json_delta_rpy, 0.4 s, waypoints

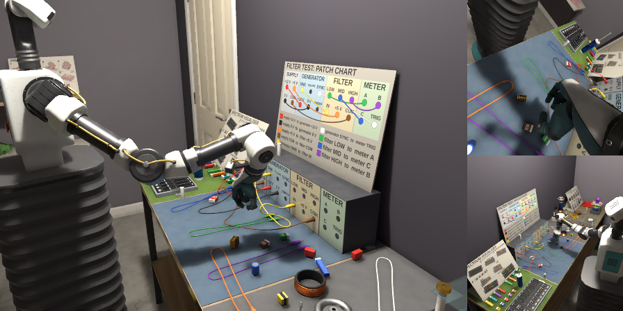R 464 -485 126, 5 -20 -98, -4 98 -20, 10, tips 18 29 106, 17 65 107, 6 43 74, -10 40 66, -22 40 59. Base. Camera -104 -1295 637, 52 80 -32, 83 -55 -3

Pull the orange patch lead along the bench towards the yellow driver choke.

{"arm": {"position": {"x": -79.3, "y": 40.9, "z": -93.1}, "rotation": {"roll": 10.8, "pitch": 17.9, "yaw": -9.7}, "thumb": {"thumb_x": 0.0, "thumb_y": -0.1, "thumb_z": 0.0}, "index": {"index_x": 0.1, "index_y": 0.3, "index_z": -0.2}, "middle": {"middle_x": -0.1, "middle_y": 0.1, "middle_z": 0.2}, "ring": {"ring_x": 0.0, "ring_y": 0.1, "ring_z": 0.1}, "little": {"little_x": 0.6, "little_y": 0.0, "little_z": -0.8}}, "base": {"forward": -0.3, "left": 0.0, "turn_left": 0.0}}
